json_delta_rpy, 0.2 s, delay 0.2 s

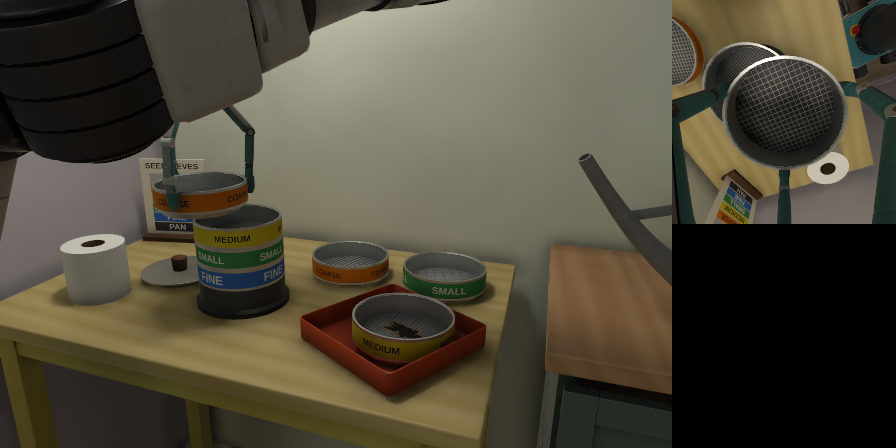R 453 -43 195, 0 0 -100, -54 84 0, 133, tips 0 -73 199, 65 38 200, -62 36 199. Base. Camera -246 -472 385, 91 28 -30, 29 -96 -1

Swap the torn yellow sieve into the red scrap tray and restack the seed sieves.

{"arm": {"position": {"x": 12.2, "y": -12.0, "z": -1.5}, "rotation": {"roll": 0.0, "pitch": -0.4, "yaw": -7.1}, "grip": 0.68}}
